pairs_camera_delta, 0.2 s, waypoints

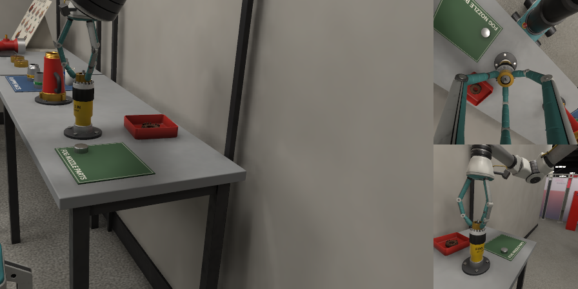R -360 -189 1199, -11 94 34, -67 -32 67, 35, tips 0 -24 200, 20 12 199, -21 12 199. Base. Camera 1189, 10 -94 -33

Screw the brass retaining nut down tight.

position x=+1 y=+0 z=+0 rotation rx=-1.0 ry=+6.1 rz=+1.9 grip=+1 thumb thumb_x=+0 thumb_y=-1 thumb_z=+0 index index_x=+1 index_y=+1 index_z=+0 middle middle_x=+0 middle_y=+1 middle_z=+0 | base forward=+0 left=+0 turn_left=+0.0
